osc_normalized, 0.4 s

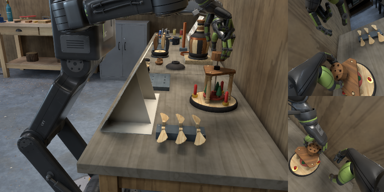R 523 5 320, 0 1 -100, 97 23 0, 45, tips 15 17 124, 24 77 126, 6 77 125, -10 40 66, -22 40 59. L 561 128 230, -2 -2 -100, -47 88 -1, 54, tips 15 -10 124, 24 -79 125, 7 -79 125, -10 -42 58, -22 -42 52. Base. Camera 362 -1007 464, -11 93 -36, 99 12 1

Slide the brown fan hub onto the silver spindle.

[0.000, 0.000, 0.000, 0.000, 0.000, 0.000, 0.07, 0.000, 0.000, 0.000, 0.000, 0.000, 0.000, 0.000, 0.000, 0.000, 0.000, 0.000, 0.000, 0.000, 0.000, 0.000, 0.000, 0.000, 0.000, 0.000, 0.000, 0.000, -0.32, -0.007, 0.086, -0.002, 0.000, -0.063, 0.006, 0.001, -0.052, 0.003, 0.000, 0.000, 0.000, 0.000, 0.000, 0.000, 0.000, 0.000, 0.000]
